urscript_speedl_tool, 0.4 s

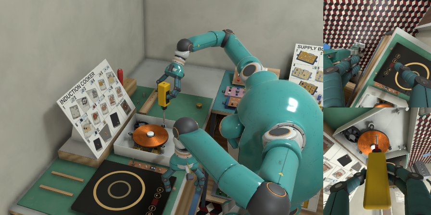R 18 733 1214, -38 77 -51, 80 0 -60, 35, tips 0 -27 145, 12 26 146, -12 25 146. L 74 778 708, 1 100 0, -99 1 -12, 78, tips 0 48 146, 12 -47 147, -12 -47 147. Base. Camera 976, 0 55 83, 100 -1 0

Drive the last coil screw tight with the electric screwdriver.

speedl(in_tool([0.045, -0.024, 0.004, 0.02, 0.00, 0.03]), a=5) # right
rq_move(214) # right
set_thumb([0.000, 0.000, 0.000]) # right
set_index([0.000, 0.000, 0.000]) # right
set_middle([0.000, 0.000, 0.000]) # right
speedl(in_tool([0.000, 0.000, 0.000, 0.00, 0.00, 0.00]), a=5) # left
rq_move(97) # left
set_thumb([0.000, 0.000, 0.000]) # left
set_index([0.000, 0.000, 0.000]) # left
set_middle([0.000, 0.000, 0.000]) # left
set_base([0.000, 0.000, 0.000])
